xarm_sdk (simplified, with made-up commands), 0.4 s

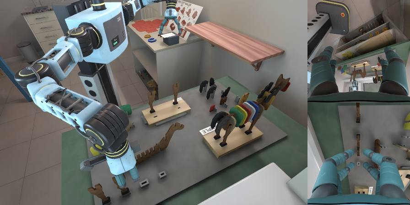R 417 -608 955, 0 0 -100, -65 76 0, 19, tips 19 -18 131, 19 18 131, -19 18 131, -19 -18 131. L 341 303 1036, 6 -42 -91, 99 14 0, 112, tips 19 66 131, 19 -66 131, -19 -66 131, -19 66 131. Base. Camera 583 -768 1419, -26 68 -68, 95 29 -7
right.set_servo_cartesian([416.9, -607.6, 955.4, 179.8, 0.0, -139.3])
right.set_gripper_position(148)
right.move_thumb(18.6, -17.6, 130.7)
right.move_index(18.6, 18.1, 130.9)
right.move_middle(-18.6, 18.1, 131.2)
right.move_ring(-18.6, -17.9, 130.7)
left.set_servo_cartesian([340.6, 302.5, 1035.9, -180.0, 24.9, 98.1])
left.set_gripper_position(850)
left.move_thumb(18.6, 66.0, 131.1)
left.move_index(18.6, -66.1, 131.0)
left.move_middle(-18.6, -66.1, 131.0)
left.move_ring(-18.6, 66.0, 131.1)
base.move(0.0, 0.0, 0.0)

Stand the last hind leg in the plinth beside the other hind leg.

right.set_servo_cartesian([416.9, -608.0, 955.7, 179.9, 0.0, -139.3])
right.set_gripper_position(66)
right.move_thumb(18.6, -10.9, 130.7)
right.move_index(18.6, 11.9, 130.9)
right.move_middle(-18.6, 10.3, 131.3)
right.move_ring(-18.6, -11.7, 130.7)
left.set_servo_cartesian([340.6, 302.7, 1035.8, -180.0, 24.9, 98.1])
